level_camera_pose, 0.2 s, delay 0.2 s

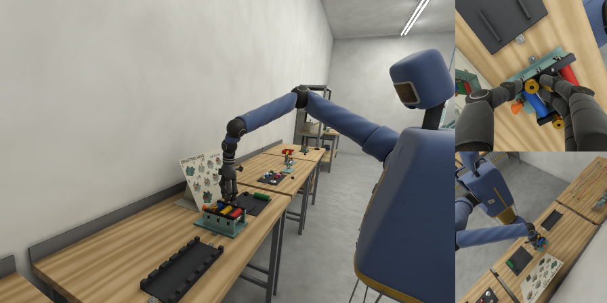R 21 474 1088, 0 100 0, 42 0 -91, 32, tips 0 -28 176, 15 26 178, -15 26 178. Base. Camera 1455, 1 21 98, 100 -5 0
R505618522500600500542500409032t500500500i500500500m500500500 B500500500

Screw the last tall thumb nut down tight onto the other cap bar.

R505618522500600499595500470032t500500499m500501500
